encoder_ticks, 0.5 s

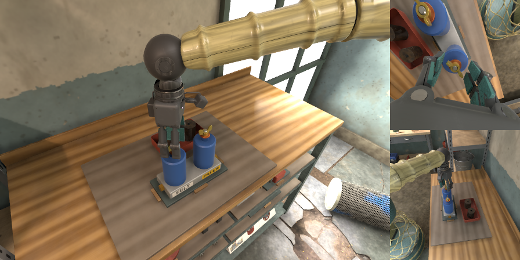R joints 130 11 69 95 -50 -77 10, 644 180 195, -1 0 -100, -89 47 1, 55. Torso joints 470. Camera 246 272 593, 71 -27 -65, -35 -94 1
3526,2174,2832,3132,1478,1177,2158,55,470

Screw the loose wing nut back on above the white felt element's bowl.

3468,2192,2903,3133,1415,1126,1771,15,470
